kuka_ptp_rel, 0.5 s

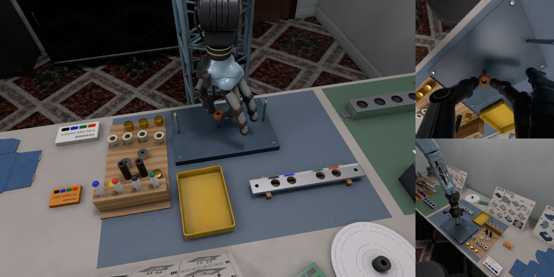R joints 22 35 -2 132 -2 10 -61, 495 -205 86, 4 -5 -100, 78 62 0, 21, tips 0 -24 175, 30 95 176, 0 20 177, -30 95 176. Torso joints 602. Base. Camera 1010 -391 620, -62 18 -77, 34 94 -6

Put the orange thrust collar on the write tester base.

PTP_REL {A1 0.07, A2 5.30, A3 0.06, A4 -0.85, A5 -0.28, A6 -4.49, A7 0.40}
GRIP(6.3)
